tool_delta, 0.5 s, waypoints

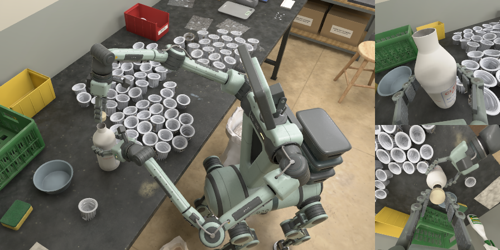R -277 848 838, -16 98 -7, -11 -9 -99, 37. L -284 1003 835, -70 42 58, 64 0 77, 82. Camera 1140, 3 73 68, 100 -4 0

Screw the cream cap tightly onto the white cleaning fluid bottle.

R502500511500500500491 L499501501500500500495
